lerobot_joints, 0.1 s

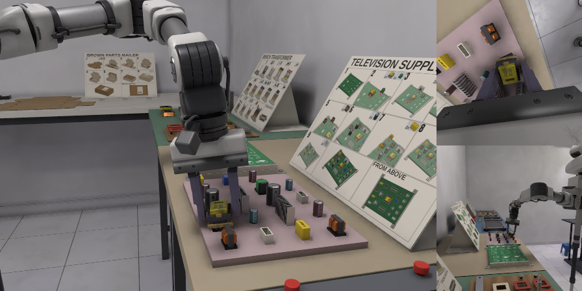R joints -47 102 103 123 94 70 16, 666 -90 36, 14 -1 -99, -99 4 -14, 43. Torso joints 613. Base. Camera 659 -623 279, 1 97 -25, 100 -1 0
{"j1.pos": -47.0, "j2.pos": 102.1, "j3.pos": 102.7, "j4.pos": 123.0, "j5.pos": 94.5, "j6.pos": 70.0, "j7.pos": 15.9, "grip.pos": 39, "t1.pos": 612.9, "forward.pos": 0.0, "left.pos": 0.0, "turn_left.pos": 0.0}

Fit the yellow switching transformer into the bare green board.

{"j1.pos": -47.0, "j2.pos": 102.1, "j3.pos": 102.7, "j4.pos": 123.0, "j5.pos": 94.4, "j6.pos": 70.0, "j7.pos": 15.9, "grip.pos": 0, "t1.pos": 612.9, "forward.pos": 0.0, "left.pos": 0.1, "turn_left.pos": 0.0}
